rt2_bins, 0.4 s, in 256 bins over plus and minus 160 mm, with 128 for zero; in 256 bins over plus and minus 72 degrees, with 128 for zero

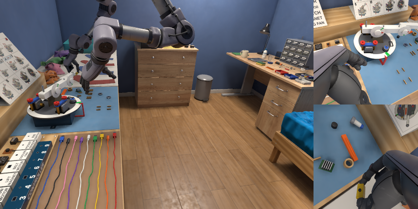R 74 -419 105, -32 -6 -94, 94 -8 -32, 13, tips 12 26 124, 22 62 126, 5 45 62, -12 43 56, -28 40 51. L 180 211 268, -53 -26 -81, -77 55 32, 96, tips 15 12 123, 26 -105 124, 5 -106 125, -16 -106 122, -40 -102 103. Base. Camera 514 935 568, -60 -65 -46, -75 65 5

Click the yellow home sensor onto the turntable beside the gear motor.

0 130 114 142 142 133 182 255 128 128 128 128 128 128 128 128 128 128 128 128 128 128 128 128 128 128 128 128 128 0 128 128 128 128 128 128 128 128 128 128 128 128 128 128 128 128 128 128
